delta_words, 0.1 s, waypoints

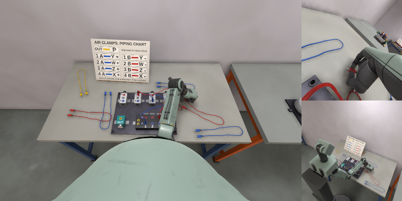R 250 797 536, -1 100 0, 97 0 26, 1, tips 23 41 128, 25 68 130, 8 54 76, -13 51 67. Base. Head 0 56. Camera 810, 0 83 56, 100 0 0

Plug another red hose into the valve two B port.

R right 13 down 2 away 13 cw 17 close 1t501508496i500492495m500500500r500500501 B499500500 E499500
